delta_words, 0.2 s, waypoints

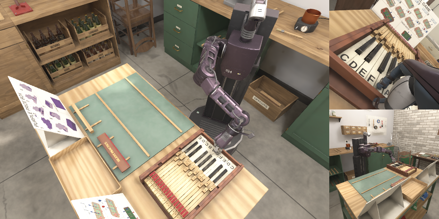R 282 899 459, -1 100 1, -79 0 -62, 21, tips 12 22 105, 19 52 108, 8 59 108, -8 34 52, -17 30 49. Base. Camera 967, 0 78 62, 100 0 0

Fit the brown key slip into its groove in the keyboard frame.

R right 0 tipnear 5 tipleft 6 open 1t500503499i501506501m501505501r500500500l501500500 B500500500
